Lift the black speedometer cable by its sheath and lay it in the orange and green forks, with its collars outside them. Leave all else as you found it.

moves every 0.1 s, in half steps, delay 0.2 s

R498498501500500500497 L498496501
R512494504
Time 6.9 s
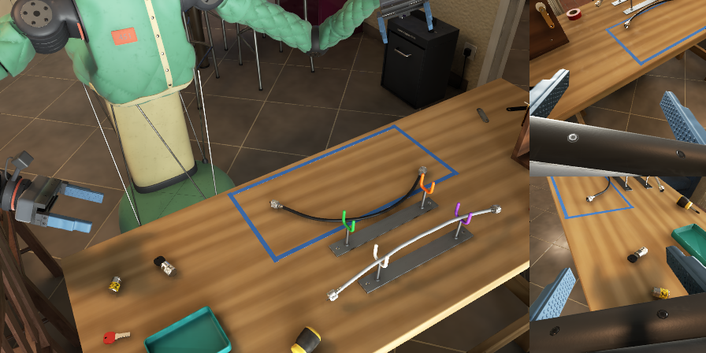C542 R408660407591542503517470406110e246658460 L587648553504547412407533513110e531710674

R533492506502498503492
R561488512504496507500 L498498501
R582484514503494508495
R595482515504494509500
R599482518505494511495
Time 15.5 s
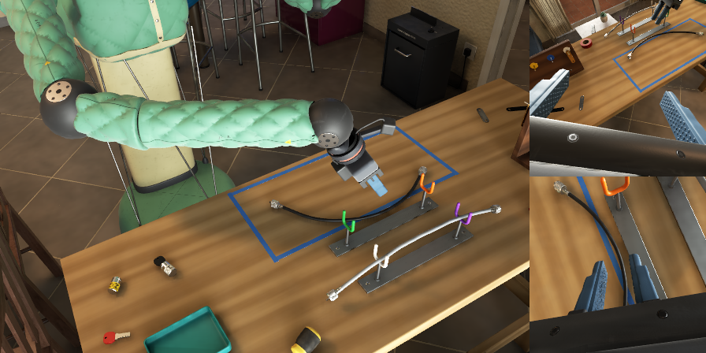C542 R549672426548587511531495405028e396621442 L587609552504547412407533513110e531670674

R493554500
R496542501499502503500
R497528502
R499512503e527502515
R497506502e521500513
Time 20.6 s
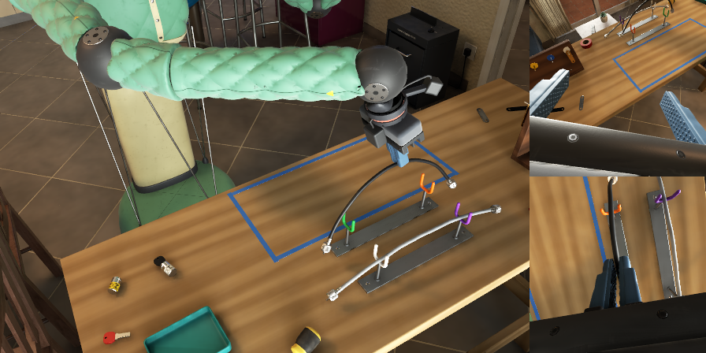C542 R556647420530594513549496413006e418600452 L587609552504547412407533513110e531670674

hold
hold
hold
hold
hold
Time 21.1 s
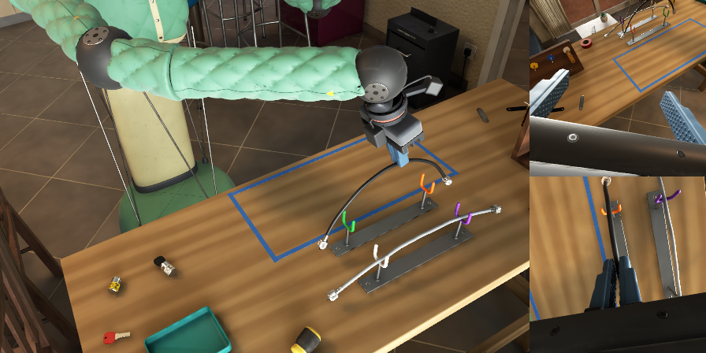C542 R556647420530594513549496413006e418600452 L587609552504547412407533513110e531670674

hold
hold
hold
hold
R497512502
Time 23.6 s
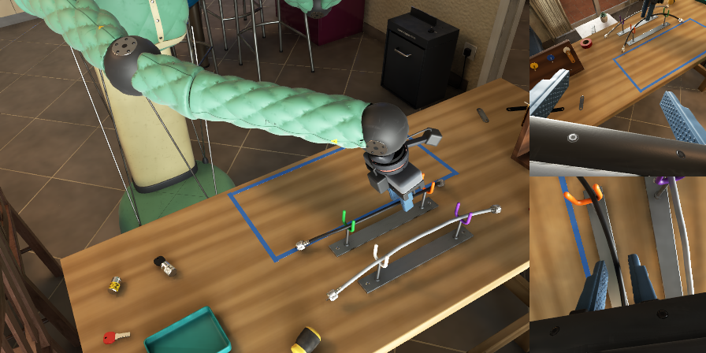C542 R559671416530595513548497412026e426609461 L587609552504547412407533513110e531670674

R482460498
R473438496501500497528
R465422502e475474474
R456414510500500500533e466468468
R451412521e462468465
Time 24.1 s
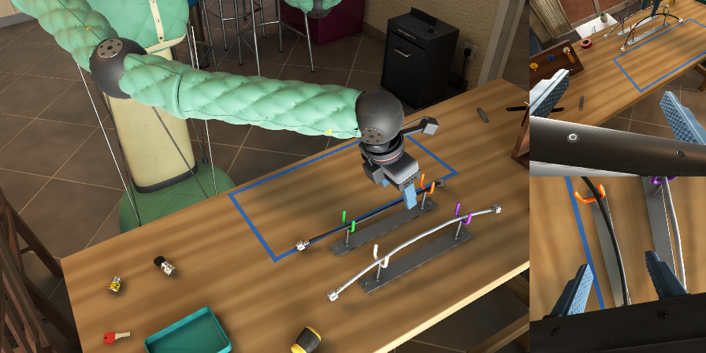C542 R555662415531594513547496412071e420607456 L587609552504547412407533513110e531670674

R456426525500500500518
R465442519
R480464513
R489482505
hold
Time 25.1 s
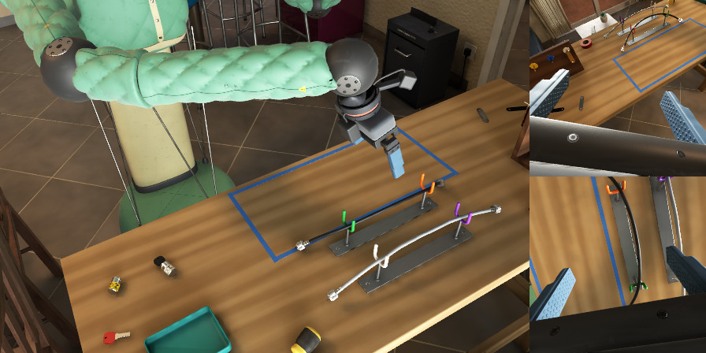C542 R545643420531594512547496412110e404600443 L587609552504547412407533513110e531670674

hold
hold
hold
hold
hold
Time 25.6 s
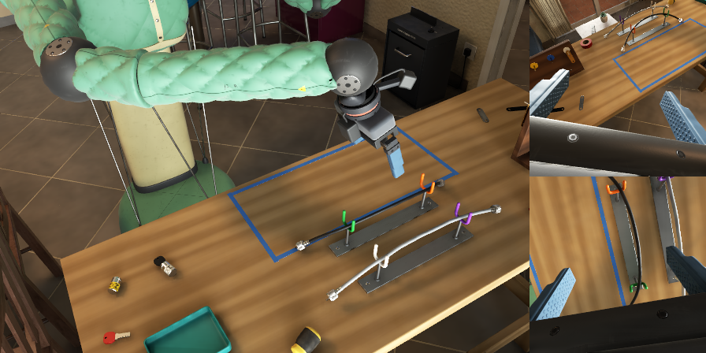C542 R545643420531594512547496412110e404600443 L587609552504547412407533513110e531670674

done
